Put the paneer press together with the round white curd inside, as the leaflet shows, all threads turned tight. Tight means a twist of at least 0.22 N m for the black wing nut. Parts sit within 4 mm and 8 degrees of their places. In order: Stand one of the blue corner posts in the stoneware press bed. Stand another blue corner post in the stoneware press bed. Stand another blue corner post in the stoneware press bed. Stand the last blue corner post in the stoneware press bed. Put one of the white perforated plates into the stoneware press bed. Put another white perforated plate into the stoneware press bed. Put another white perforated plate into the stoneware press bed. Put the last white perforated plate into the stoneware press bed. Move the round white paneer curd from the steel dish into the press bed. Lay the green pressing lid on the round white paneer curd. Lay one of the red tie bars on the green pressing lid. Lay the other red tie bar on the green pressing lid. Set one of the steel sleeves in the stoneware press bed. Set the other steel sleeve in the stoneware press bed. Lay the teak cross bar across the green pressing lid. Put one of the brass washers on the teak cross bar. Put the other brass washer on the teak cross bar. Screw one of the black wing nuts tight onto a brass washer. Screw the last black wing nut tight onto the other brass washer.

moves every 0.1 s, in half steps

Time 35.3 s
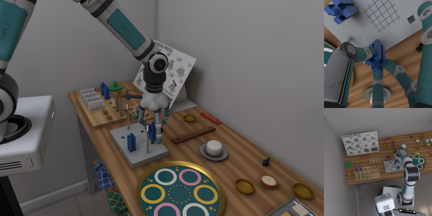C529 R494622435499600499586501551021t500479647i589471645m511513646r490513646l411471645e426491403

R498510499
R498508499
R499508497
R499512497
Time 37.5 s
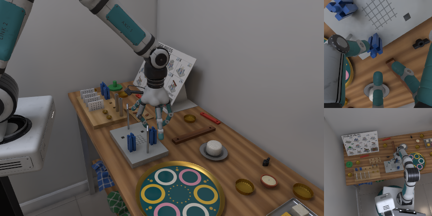C529 R495616436499600499586501551051t500466647i610464631m520527646r481527647l389464631e424490403

R504464540503500499500i504499497l497499497
R491472563
R475476581
R458478597
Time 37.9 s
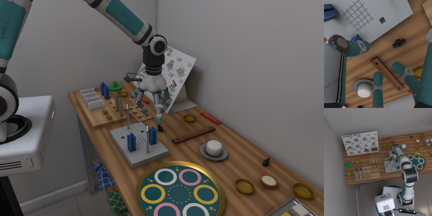C529 R492610452500600500586500551051t500466647i612464630m520527647r480527647l388464629e422489406

R444484605
R437490608
R432494604
R428498603
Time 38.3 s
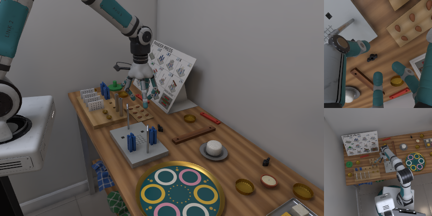C529 R478609475500600500586500551052t500466647i612464630m520527647r480527647l388464629e418490414

R427500600
R423502599
R421504598
R420508596
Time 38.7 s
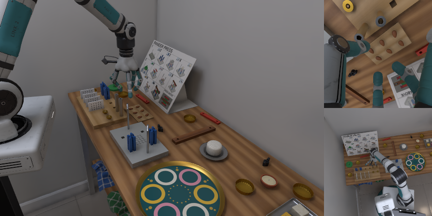C529 R461610497500600500586500551052t500466647i612464630m520527647r480527647l388464629e414493423

R418512595
R415516592
R414518589
R416520585
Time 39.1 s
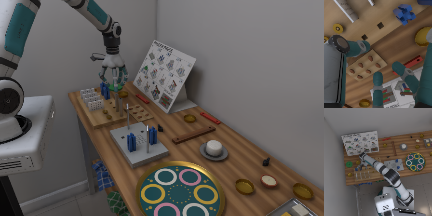C529 R442614518500600500586500551052t500466647i612464630m520527647r480527647l388464629e410498435

R420522580
R438518562
R460510538
R481502516
